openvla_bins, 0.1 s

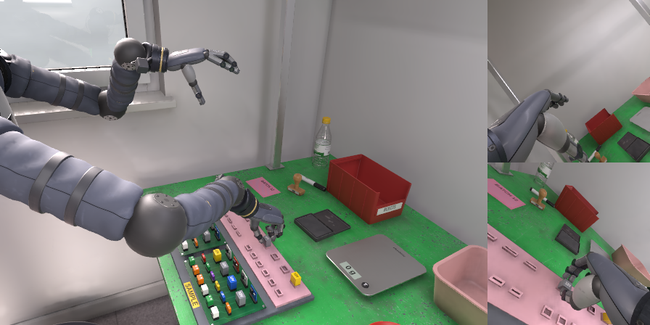R 63 208 952, 5 88 47, 89 -25 37, 16, tips 15 32 124, 23 63 125, 6 63 125, -10 40 66, -21 39 59. L -66 -198 875, 63 62 47, -75 64 16, 96, tips 15 12 123, 21 -106 124, 4 -106 125, -13 -107 122, -28 -104 102. Base. Camera 1421, 3 -89 -46

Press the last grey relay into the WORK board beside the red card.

128 128 128 128 127 131 16 128 126 129 128 128 128 128 129 128 128 128 128 128 128 128 128 128 128 128 128 128 255 128 128 128 128 128 128 128 128 128 128 128 128 128 128 128 128 128 128
